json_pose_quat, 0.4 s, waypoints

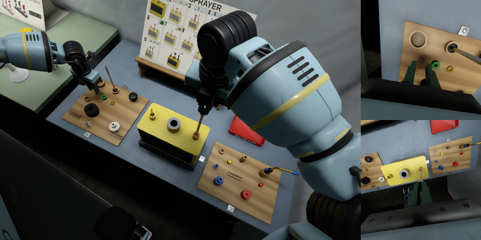R 485 -153 362, 0 -1 -100, 7 -100 1, 6. L 510 378 44, -1 0 -100, 7 -100 0, 25. Base. Camera 222 -203 769, 43 19 -88, 49 -87 6
{"right": {"position": [0.485, -0.153, 0.362], "rotation": [0.005, 0.999, 0.034, -0.001], "gripper": 0.006}, "left": {"position": [0.510, 0.378, 0.044], "rotation": [0.000, -0.999, -0.036, 0.004], "gripper": 0.025}, "base": [0.000, 0.000, 0.000]}

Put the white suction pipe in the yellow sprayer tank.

{"right": {"position": [0.484, -0.154, 0.301], "rotation": [0.005, 0.999, 0.035, -0.001], "gripper": 0.000}}
